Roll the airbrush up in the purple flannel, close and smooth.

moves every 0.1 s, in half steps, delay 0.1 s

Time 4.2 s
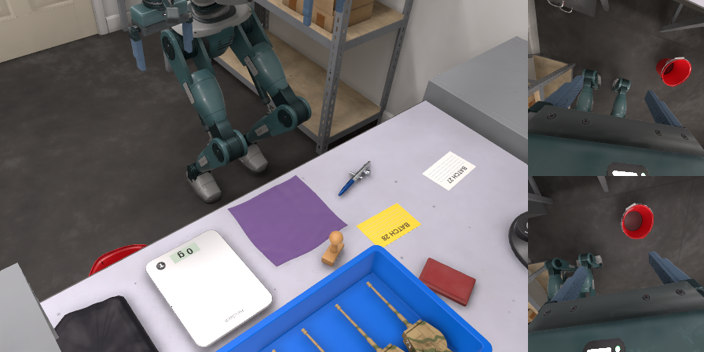C545 R454648491500600499424500435110e398608539 L547655555500600500424499435110e590612616

hold
B503499498
B510497495
B520494489
B530491484
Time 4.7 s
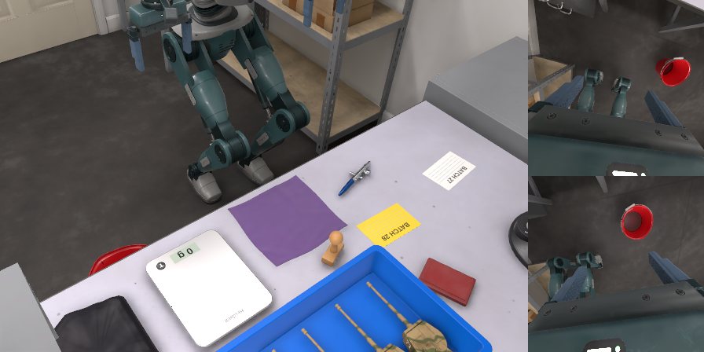C545 R454648489500600499424499435110e398608538 L547655551500600499423499436110e590612614

B539488479
B547485475
B553483471
B558482468
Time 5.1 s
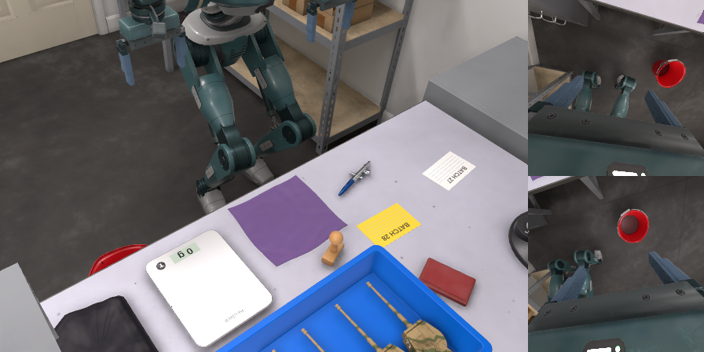C545 R451648473500600499419500441110e399609527 L549655530499600499419499442110e595612592

B562480466
B563479466
B562479466
B561480466
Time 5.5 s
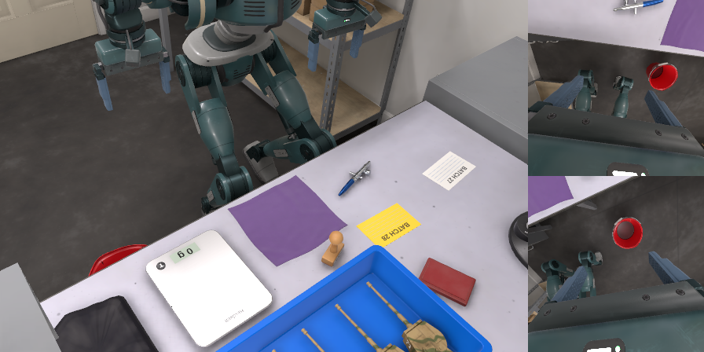C545 R445648451500600499414500450110e399609510 L548655496499600500413499450110e601612554

B558482468
B554483471
B548485474
B541487477
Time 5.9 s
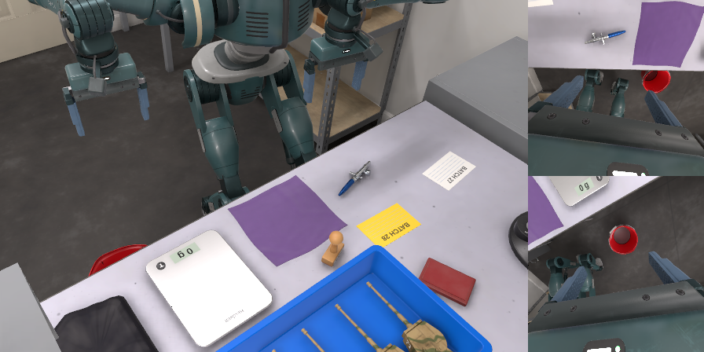C545 R437648431500600499409500458110e397609494 L544655467499600500409499459110e602612518

B533490482
B524493487
B514496492
hold
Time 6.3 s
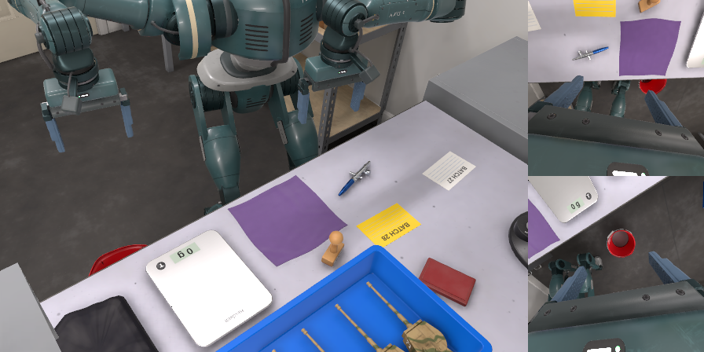C545 R432648420500600499407500463110e395608485 L541655451499600500407499464110e601612497

hold
hold
hold
hold
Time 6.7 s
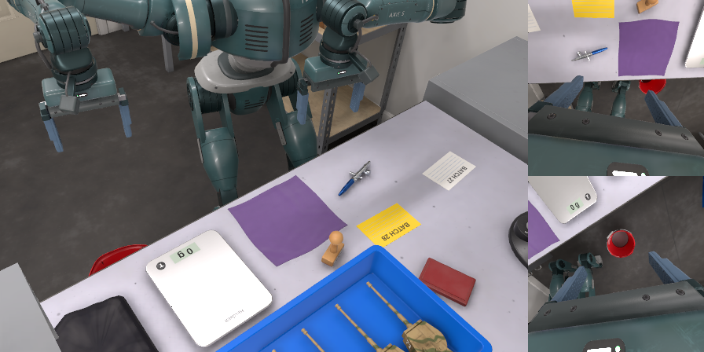C545 R432648421500600499407500463110e395608484 L540655451499600500407499464110e601612495

hold
R497518510502508501489 L510510503500510500492
R491536520502518501474 L519520506500520500481
R491546525502524501500 L526526507500526500500
R490548527502524501473e478540515 L527528508500530500482
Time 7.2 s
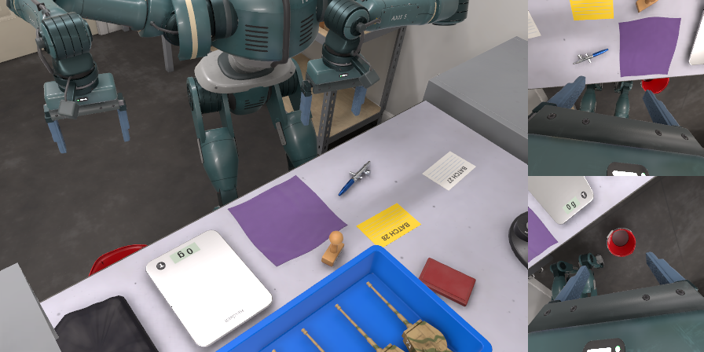C545 R431652423499600500405499469097e393612485 L542657451499600500404499471099e603614496

R490550527504524502500e485514524 L530532507500532500500
R491550529504526502477e489498528 L530530507500532500488
R490550531504526500500e488500530 L531530510501532498500
R489550528503524499480e492496527 L531530510501532498487
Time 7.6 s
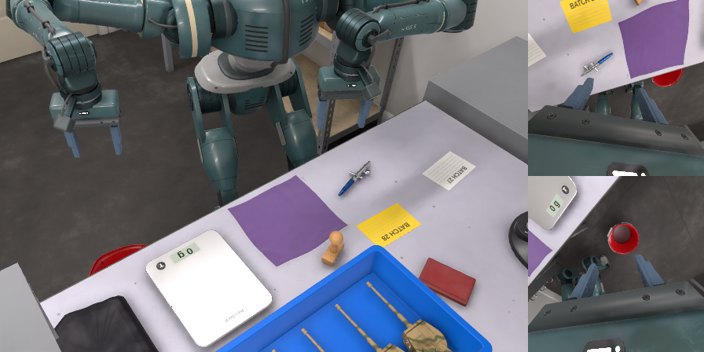C545 R429663429499600502401499488062e389617490 L549663453499600500400499494072e609619498

R491548525502524501500 L529530509502530501500
R494546524504526502480 L528530506500530500487
R499540518503526499500 L526528507500532500500
R506534510503526499489 L523528508500532500487
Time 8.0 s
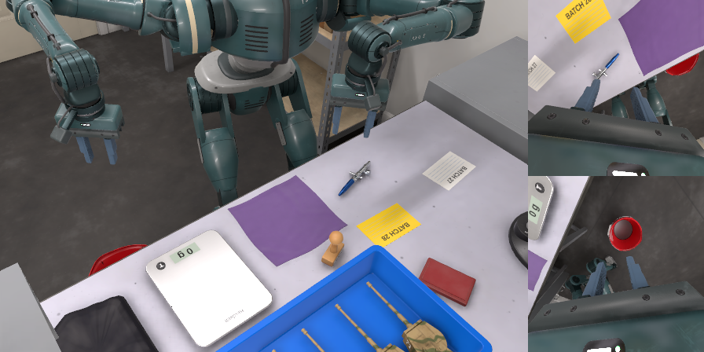C545 R427674434500600504400499508033e388615495 L555670455500600500402500518051e615624501

R517526502503528499500 L523526508500532500500
R527524496503530499500 L522524505500530500488
R528514490503526499500 L514518503500520500500
R525504488503520499500 L508512502501512498500
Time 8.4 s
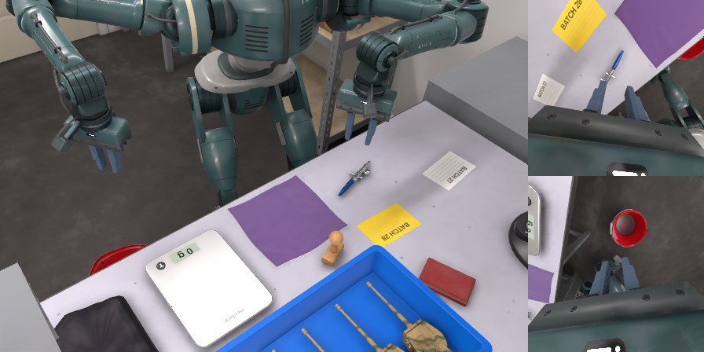C545 R431680435502600506404500529022e388617493 L560676456500600500409500541029e619628504

R524498486503516499500 L504506500501510498500
R525498487503514499500 L504506502500508500500
R525500488501514498500e499568472 L505506503500508500500
R520498488500516500500e502538479 L506506501500508500500
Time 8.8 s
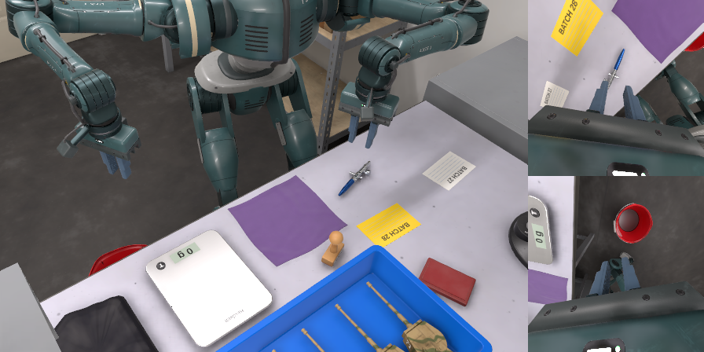C545 R437680432503600508409500542022e388630485 L562678456500600500413500549028e620629505

R523496483500516500500e515466481 L504510500500508500500
R538494475503520499500e533410472 L510518503500508500500
R555488466501526498500e549402460 L513522505500506500500
R560490464501530498500 L513524505500504500500
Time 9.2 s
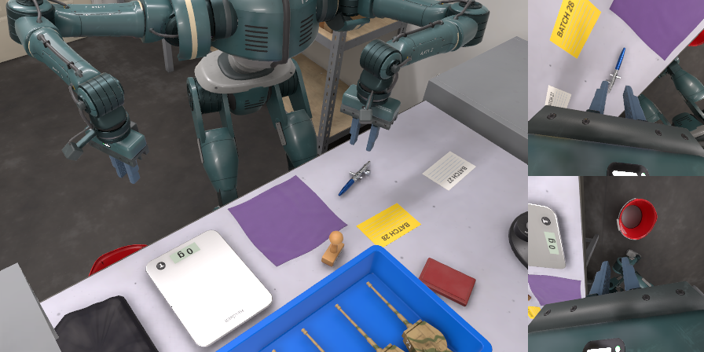C545 R442680428505600508415499553022e392621481 L563680457500600500416500554028e621631505

R568488457502534496500 L510532503500508500500
R579484450503540495500 L506544501500512500500e508516507
R575486454503538495500 L504544500500512500500
R558490463502530496500 L502536501500510500500
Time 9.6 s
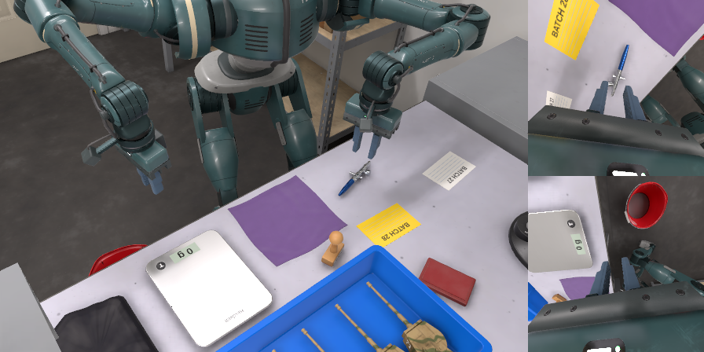C545 R458677419508599509432499573022e406606470 L566687457500600500419500559028e623634507

R532494479501518498500 L500522500500508500500
R514496491 L500510500
hold
R498500499498500499500
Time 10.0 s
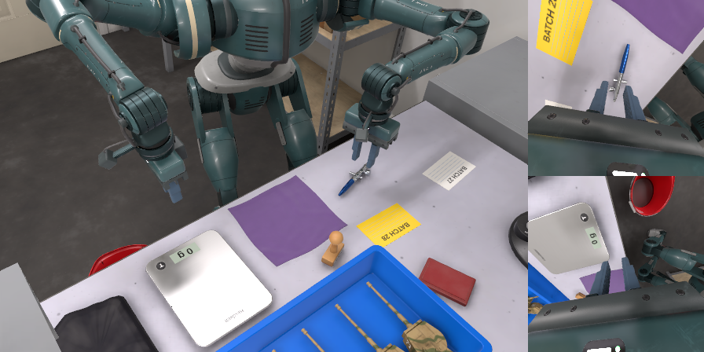C545 R466675414511599509443499582022e414602465 L566693457500600500423500564028e623636507

hold
hold
hold
L497504501
L490522501500498500500
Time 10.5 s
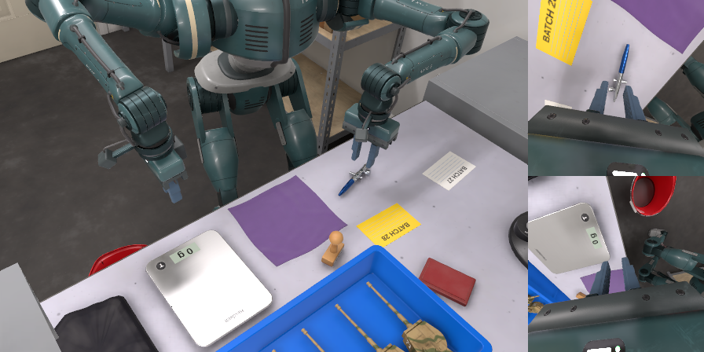C545 R466675414511599508443500582022e413602465 L566693457500600500423500564028e623636507

L485542503500496500500
L486552504
L492554502
L495552502
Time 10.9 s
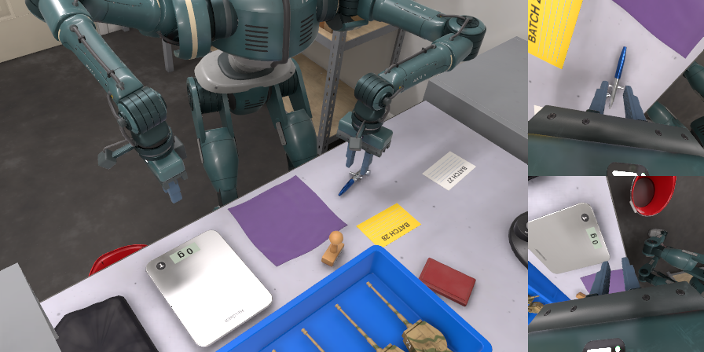C545 R466675414511599508443500582022e413602465 L563702458500600500422500562028e622642505

L499544502
L500526500
L501510498
L501504498
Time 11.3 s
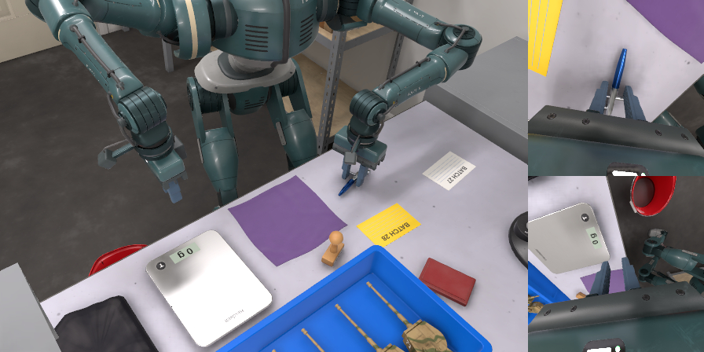C545 R466675414511599508443500582022e413602465 L563710458500600500422500562028e621645505

L500504500
L500506500
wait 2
L500506500500500500472
R500500500
